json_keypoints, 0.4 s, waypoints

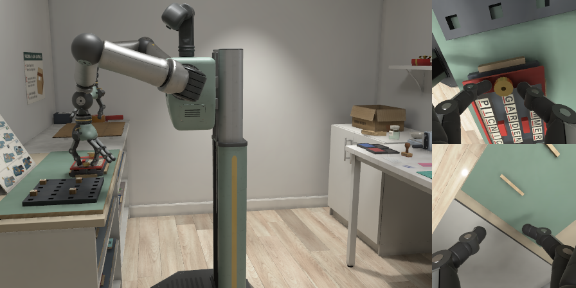R 468 -394 188, -1 0 -100, 73 69 -1, 48, tips 0 -33 145, 23 103 129, 0 32 146, -23 103 129. L 451 73 74, 0 1 -100, 96 -28 0, 33, tips 0 27 145, 23 -103 129, 0 -24 146, -23 -101 131. Base. Camera 216 1772 454, -15 -97 -19, -99 16 0
{"right": {"points": [468.5, -393.3, 308.4, 443.3, -417.0, 188.6, 492.4, -370.5, 188.2], "thumb": [0.0, -33.4, 144.6], "index": [23.0, 102.6, 129.2], "middle": [0.0, 32.0, 146.1], "ring": [-23.0, 102.9, 128.8]}, "left": {"points": [450.6, 71.6, 194.3, 476.1, 65.1, 74.2, 425.1, 80.3, 74.4], "thumb": [0.0, 26.7, 145.0], "index": [23.0, -102.6, 129.1], "middle": [0.0, -24.3, 146.4], "ring": [-23.0, -100.8, 130.9]}, "base": [0.0, 0.0, 0.000]}

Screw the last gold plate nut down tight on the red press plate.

{"right": {"points": [468.3, -393.0, 308.2, 442.8, -417.1, 188.4, 492.4, -370.0, 187.9], "thumb": [0.0, -34.0, 144.4], "index": [23.0, 102.5, 129.3], "middle": [0.0, 32.7, 146.1], "ring": [-23.0, 103.3, 128.3]}, "left": {"points": [450.0, 72.0, 193.9, 472.6, 87.7, 74.0, 427.6, 58.4, 73.8], "thumb": [0.0, 26.6, 145.1], "index": [23.0, -102.6, 129.0], "middle": [0.0, -24.4, 146.4], "ring": [-23.0, -102.7, 129.1]}, "base": [0.0, -0.1, -0.001]}
